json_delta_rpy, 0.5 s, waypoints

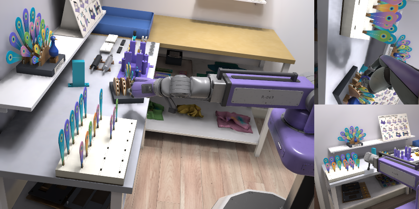R 705 -24 58, 28 -82 -49, 94 33 -2, 0, tips 15 41 121, 24 53 121, 6 53 122, -8 29 65, -17 31 56. Base. Camera 611 1123 698, 1 -86 -51, -99 -7 11

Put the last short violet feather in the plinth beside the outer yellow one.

{"arm": {"position": {"x": 4.6, "y": -12.5, "z": -5.5}, "rotation": {"roll": -0.3, "pitch": -0.2, "yaw": 0.0}, "thumb": {"thumb_x": 1.0, "thumb_y": 13.0, "thumb_z": -5.0}, "index": {"index_x": -1.2, "index_y": -5.9, "index_z": -1.7}, "middle": {"middle_x": -0.3, "middle_y": -5.6, "middle_z": -2.7}, "ring": {"ring_x": -0.4, "ring_y": 0.0, "ring_z": -1.6}, "little": {"little_x": 0.6, "little_y": 0.1, "little_z": 0.8}}, "base": {"forward": 0.1, "left": 0.0, "turn_left": 0.0}}
